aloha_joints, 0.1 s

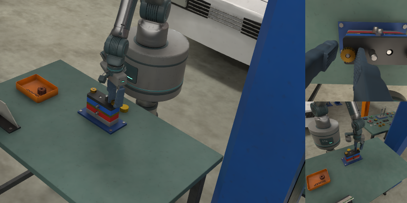R joints -33 33 114 1 32 -144, 442 269 122, -1 1 -100, -7 -100 -1, 34. Torso joints 244. Base. Camera 1369 1477 1170, -57 -60 -56, -77 62 12
[-0.574, 0.583, 1.998, 0.016, 0.559, -2.510, 0.38, 0.244, 0.000, 0.000, 0.000]

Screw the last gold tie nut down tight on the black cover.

[-0.568, 0.593, 1.978, 0.013, 0.574, -2.914, 0.38, 0.244, 0.000, 0.000, 0.000]
